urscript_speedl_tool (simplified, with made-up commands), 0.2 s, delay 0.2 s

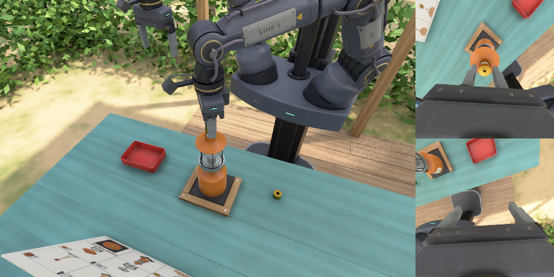R -164 339 728, 0 100 0, -81 0 59, 110. L -10 429 454, 0 100 0, -19 0 98, 37. Base. Camera 710, -3 72 70, 100 4 0

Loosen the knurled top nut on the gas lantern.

right: speedl(in_tool([0.000, 0.000, 0.000, 0.00, 0.00, 0.00]), a=5)
right: rq_move(0)
left: speedl(in_tool([0.003, 0.002, 0.001, 0.00, -0.01, 2.11]), a=5)
left: rq_move(169)
set_base([0.000, 0.000, 0.00])
